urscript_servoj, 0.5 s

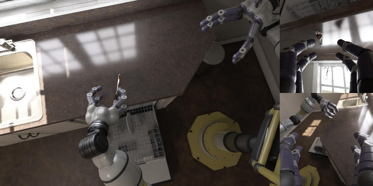R joints 47 49 0 126 100 -82 99, 598 -284 1133, 43 81 -40, 83 -53 -18, 202, tips 29 -117 235, 29 116 235, -29 116 235, -29 -116 235. L joints 78 24 -42 62 -93 82 51, 989 174 980, 30 -69 -66, 92 38 2, 80, tips 29 53 235, 29 -53 234, -29 -53 234, -29 53 235. Torso joints 454. Camera 756 275 1892, 10 -19 -98, -89 -45 0
servoj([0.8176, 0.8531, 0.0045, 2.1946, 1.7521, -1.4380, 1.7269]) # right
rq_move(0) # right
set_thumb([0.029, -0.117, 0.235]) # right
set_index([0.029, 0.116, 0.235]) # right
set_middle([-0.029, 0.116, 0.235]) # right
set_ring([-0.029, -0.116, 0.235]) # right
servoj([1.3547, 0.4245, -0.7267, 1.0861, -1.6272, 1.4239, 0.8945]) # left
rq_move(153) # left
set_thumb([0.029, 0.053, 0.235]) # left
set_index([0.029, -0.053, 0.234]) # left
set_middle([-0.029, -0.053, 0.234]) # left
set_ring([-0.029, 0.053, 0.235]) # left
set_torso([0.454])

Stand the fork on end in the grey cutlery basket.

servoj([0.8164, 0.8528, 0.0054, 2.1938, 1.7529, -1.4378, 1.7255]) # right
servoj([1.3868, 0.3848, -0.7220, 0.9798, -1.5449, 1.5276, 0.7427]) # left
rq_move(154) # left
